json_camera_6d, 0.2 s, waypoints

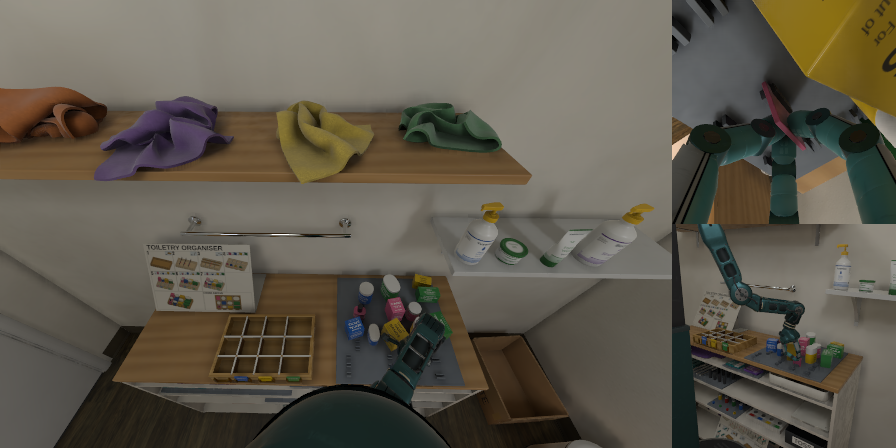R 279 467 800, 34 59 73, 82 -57 8, 0, tips 0 -6 151, 10 6 153, -6 3 152. Base. Head 8 44. Camera 943, 0 -72 -69
{"arm": {"position": [0.279, 0.467, 0.800], "rotation": [-0.458, -0.574, 0.679, 0.821, -0.565, 0.076], "gripper": 0.000, "thumb": [0.000, -0.006, 0.151], "index": [0.010, 0.006, 0.153], "middle": [-0.006, 0.003, 0.152]}, "base": [0.000, 0.000, 0.000], "head": [0.139, 0.767]}

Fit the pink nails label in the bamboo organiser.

{"arm": {"position": [0.271, 0.453, 0.782], "rotation": [-0.458, -0.574, 0.679, 0.821, -0.565, 0.076], "gripper": 0.020, "thumb": [0.000, 0.012, 0.139], "index": [-0.019, -0.011, 0.131], "middle": [0.018, -0.010, 0.131]}, "base": [0.000, 0.000, 0.000], "head": [0.139, 0.767]}
